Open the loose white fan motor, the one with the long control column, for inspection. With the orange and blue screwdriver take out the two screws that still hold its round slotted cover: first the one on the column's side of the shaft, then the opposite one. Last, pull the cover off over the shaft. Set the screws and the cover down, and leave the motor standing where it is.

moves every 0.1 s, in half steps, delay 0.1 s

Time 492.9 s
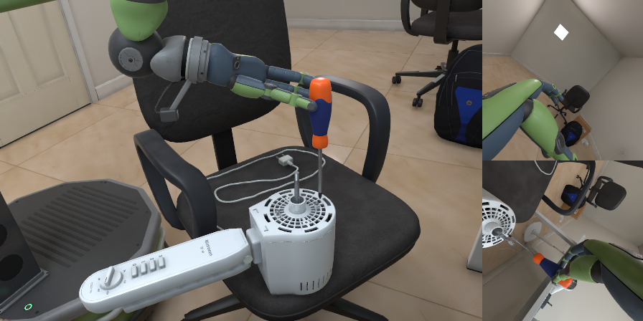C531 R520551377576515437559525577020t527549645i524587645m506582647e480440388 L428491570596527490487512402118t515527641i523390644m506390644e346395570

R507498530500600500500e531522537
R511498528500600500500
R516500526500600500500
R518504522500594500500e526542533
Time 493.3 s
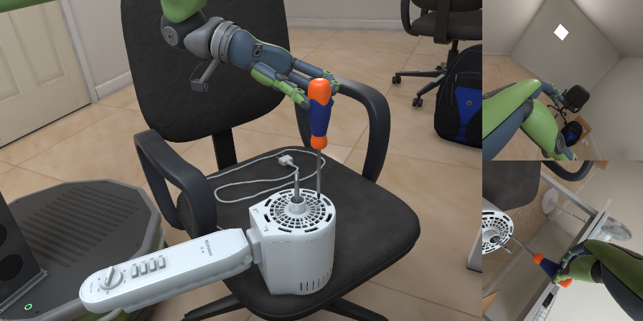C531 R519551380533515407590525536020t527549645i524587645m506582647e485443394 L428491570596527490487512402118t515527641i523390644m506390644e346395570

R512504517500568500500e519536525
R503508508501534498500
R497506501501506498500
R496504498501494498500
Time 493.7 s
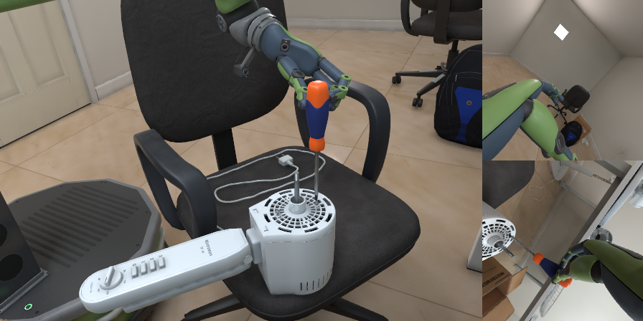C531 R519552383493515401597526497020t527549645i524587645m506582647e488448398 L428491570596527490487512402118t515527641i523390644m506390644e346395570

R496504498
hold
R497502501
hold
